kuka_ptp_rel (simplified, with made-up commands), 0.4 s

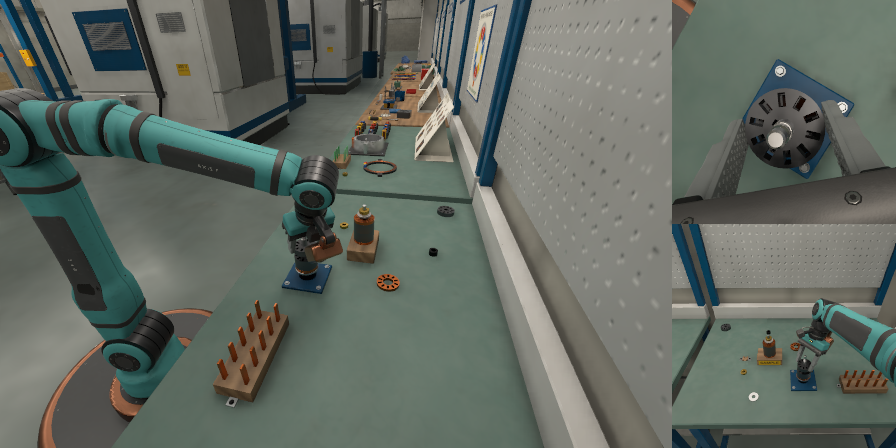R joints -24 -5 112 21 87 55, 473 271 113, -35 24 -91, 57 82 0, 59. Camera 829 -254 555, -38 76 -52, 90 43 -3

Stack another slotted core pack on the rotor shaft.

PTP_REL {A1 0.06, A2 0.13, A3 0.64, A4 0.16, A5 -0.75, A6 -0.32}
GRIP(50.5)
